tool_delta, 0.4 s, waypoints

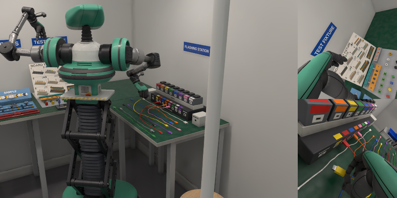R -40 715 2108, 2 100 3, 76 0 -65, 0, tips 18 40 106, 19 54 108, 7 44 70, -10 41 62, -21 40 56. L -784 253 2118, 0 100 0, -12 0 -99, 96, tips 15 12 123, 21 -106 124, 4 -106 125, -13 -107 122, -28 -104 102. Base. Camera 763, 0 32 95, 100 0 0

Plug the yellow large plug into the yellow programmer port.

R484545498498503532501t501503498i501496498m500500500r500500500l500500500 L500500500
